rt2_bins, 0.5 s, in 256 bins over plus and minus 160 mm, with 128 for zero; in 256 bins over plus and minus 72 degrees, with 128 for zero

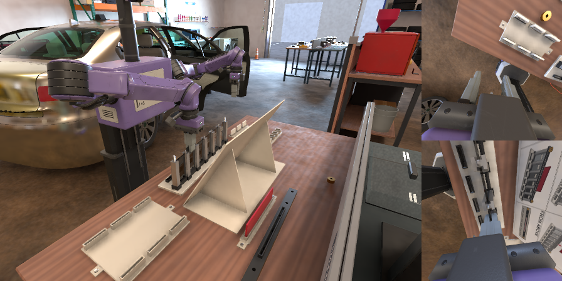R 406 -115 130, 0 0 -100, 100 2 0, 3. L 330 470 182, 0 0 -100, 17 -99 0, 46. Base. Camera 837 -738 537, -43 78 -45, 88 48 -1

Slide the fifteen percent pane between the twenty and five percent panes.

0 128 128 121 128 128 128 255 128 128 128 128 128 128 131 128 128 128
